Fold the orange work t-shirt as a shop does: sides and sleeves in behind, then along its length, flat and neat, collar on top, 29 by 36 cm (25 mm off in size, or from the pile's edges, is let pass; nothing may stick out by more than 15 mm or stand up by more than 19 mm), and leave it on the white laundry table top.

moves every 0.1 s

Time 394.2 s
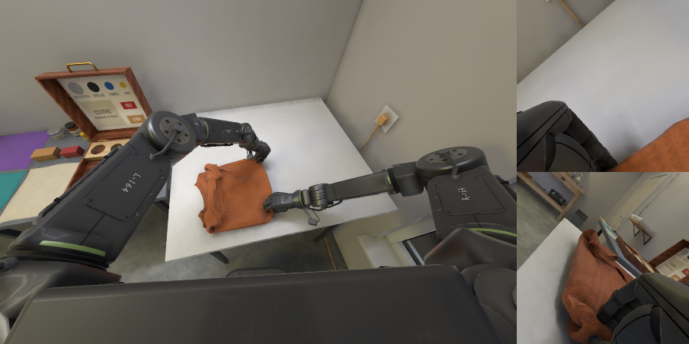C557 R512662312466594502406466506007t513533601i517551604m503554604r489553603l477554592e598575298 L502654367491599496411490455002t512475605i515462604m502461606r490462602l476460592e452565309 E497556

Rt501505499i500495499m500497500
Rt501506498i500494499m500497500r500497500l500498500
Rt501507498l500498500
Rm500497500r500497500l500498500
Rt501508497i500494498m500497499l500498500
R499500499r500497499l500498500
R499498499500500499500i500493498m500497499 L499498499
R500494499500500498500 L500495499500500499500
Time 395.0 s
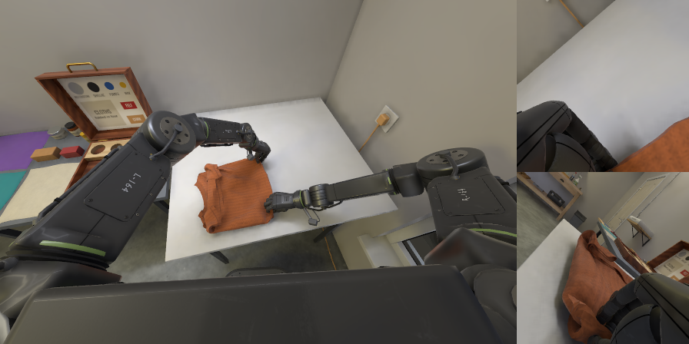C557 R512662313466594502406465506004t513534602i517550604m503551604r489549602l476549592e598575298 L502654367491599496411490455002t512475605i515462604m502461606r490462602l476460592e452565310 E497556

R500489499500500496500t501508497 L500492499
R501485499500500495500i500493498m500498499r500498500l500499500 L501490499e495499501
R501482499499500494500t501509497m500498499 L501488499501501498500
R502480499499500493500 L501487500
R502478500499500493500i499493498 L501486500501501498500
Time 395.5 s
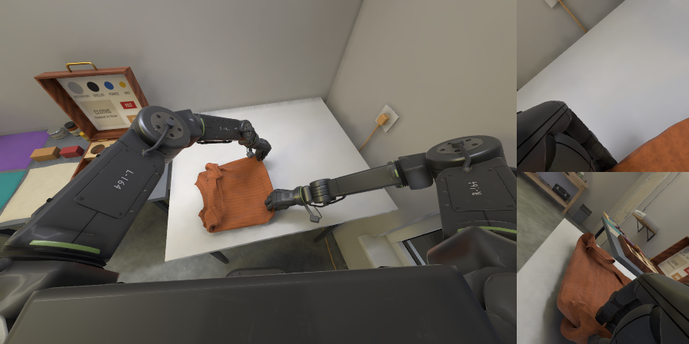C557 R513656313472596502404472506003t514534602i518550605m503550604r489547603l476548592e599568300 L503650368493600496411492456002t512475605i515462604m502461606r490462602l476460592e450562310 E497556

R502477500499500493500m500498500 L502485500501500498500
R503477500500500493500i500492498m500497500r500498500l501499500 L503485500501500498500e494497501
R503477499500501492500t501510497 L503486500501500498500e492500500
R502478499500500492500t501510496i500492497 L502486500501501498500e493499500
R501479499499500493500t501511496i499491497m500497499r501497499l500499500 L502487500501501498500e495499500
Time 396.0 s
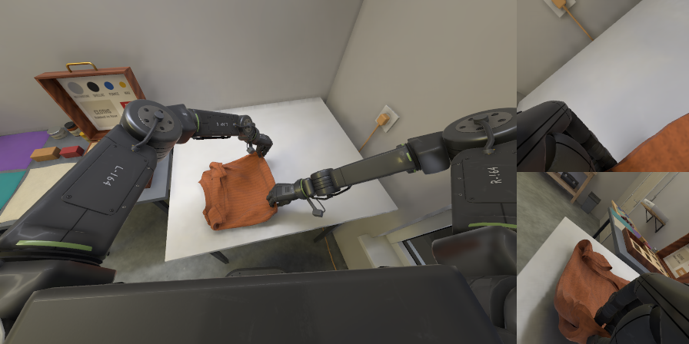C557 R515646313483599501402483507003t514533603i518549605m503549605r489547603l477547592e598555303 L504644368495600498410495456002t512475605i515462604m502461606r490462602l476460592e447560310 E497556

R501482499499500494500t501512496l500498500 L501488500501501498500
R501484499499500495500 L501490500
R501488499499500496500 L500492499
Rt501512495i500490497m501497499 L500495499500500499500
Rr500497499
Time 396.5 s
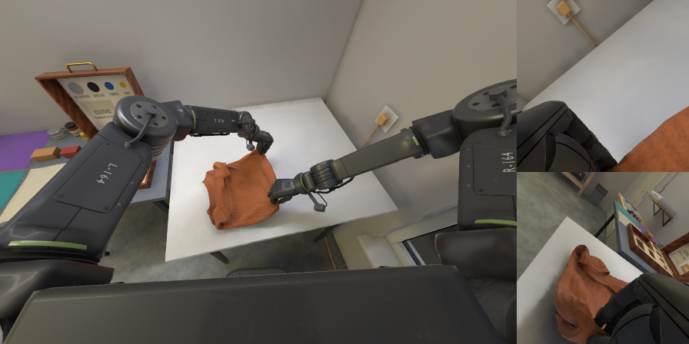C557 R516641313490599500401490507002t514534603i517549605m503548605r490546603l477545592e594546305 L505640369497600498410497457002t512475605i515462604m502461606r490462602l476460592e446558310 E497556

Rl500499500
Rt501513495m500496499 L500499498
hold
hold
R499499499501500500500i499490497
R499497499 L499497499
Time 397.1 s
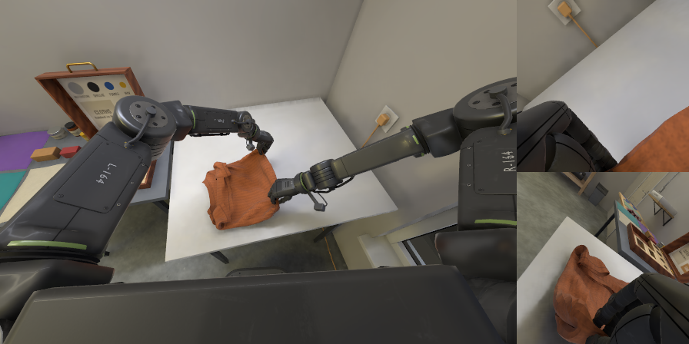C557 R516640313490599500401490507002t514533604i518548606m503547605r489545602l477544592e594546305 L505640369497600498410497457002t512475605i515462604m502461606r490462602l476460592e445558310 E497556

R500492499t500514494i499490496r500497500l500499500e499493501 L499492499e500497500
R500485499i499490496m500496498e498485501 L499484499e500489500
R500477498e498477501 L499476498e499482500
R499471498e497471501 L499470498e499475500
R499472498e497472501 L499472498e500477500
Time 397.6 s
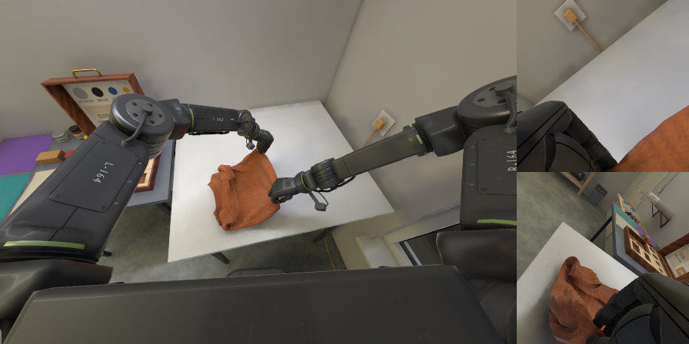C557 R516639313490599501401490507002t514533604i518548606m503547605r489543603l477543592e594545305 L505639369498600498410497457002t512475605i515462604m502461606r490462602l476460592e445558310 E497556

R499474499e497474501 L499474499e501478499
R499476499e498476501 L499475499e501479499
R499475499e498475501 L499474499e502478500
R499476499e498476501 L499475498e501478499
R500473498e498473501 L499473498e501477500
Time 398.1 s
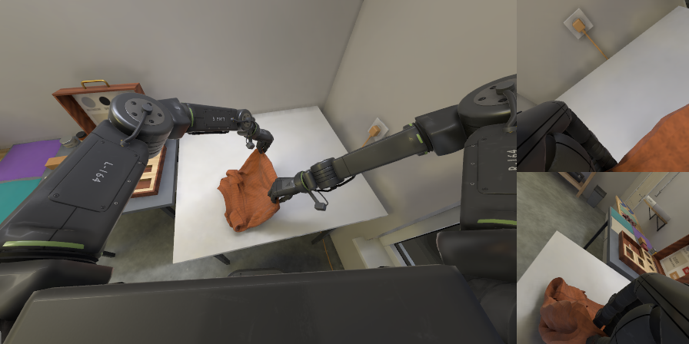C557 R516639313490599501401490507002t514533604i518548606m503547605r489543603l477543592e594545305 L505639369497600498410497457002t512475605i515462604m502461606r490462602l476460592e445558310 E497556

R500472499e498472501 L499472498e501476500
R499472499e498472501 L499472499e501476499
R499474499e498474501 L499473499e502477500
R499476498e498476501 L499476499e502480500
R499477498e498477501 L500477498e502481500
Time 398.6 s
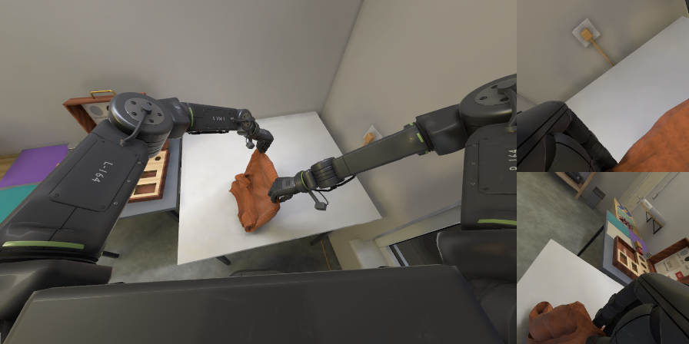C557 R516638313490599501401490507002t514533604i518548606m503547605r489543603l477543592e594544305 L505638369497600498410497457002t512475605i515462604m502461606r490462602l476460592e445557310 E497556

R499477498e498477501 L500477498e502480499
R499476499e498476502 L499475498e501479500
R500476499e498476502 L499475499e502478500
R500479499e498478502 L499478499e502481499
R499485498e498485502 L499485498e503488499
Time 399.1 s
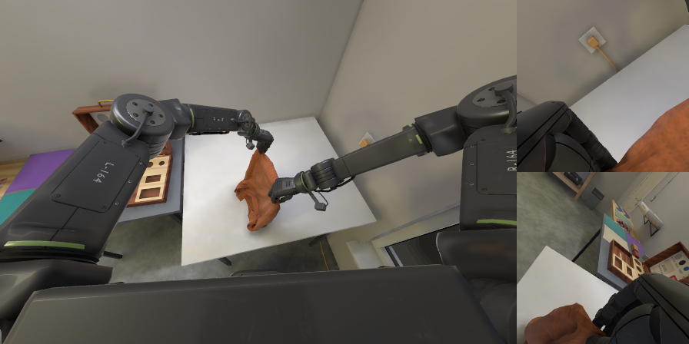C557 R516640313490599501401490507002t514533604i518548606m503547605r489543603l477543592e594545305 L505639369497600498410497457002t512475605i515462604m502461606r490462602l476460592e445558310 E497556

Re498492502 Le502494499
L499497498
hold
hold
hold
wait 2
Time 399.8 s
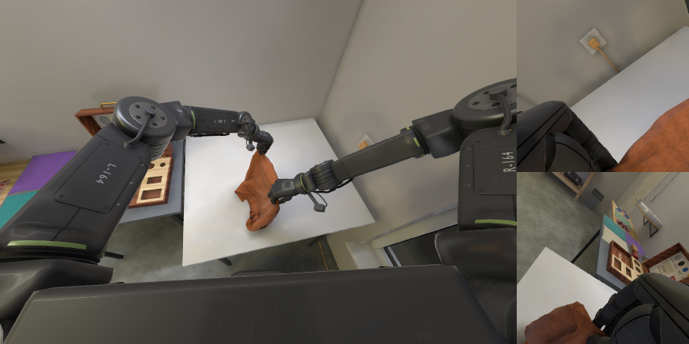C557 R516641313490599501401490507002t514533604i518548606m503547605r489543603l477543592e594546305 L505641369497600498410497457002t512475605i515462604m502461606r490462602l476460592e445558310 E497556

hold
hold
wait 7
R500495499500501499500 L500494499
R501490499500502499500 L501490500
R502486499500503499500 L502486501501501499500e498499500
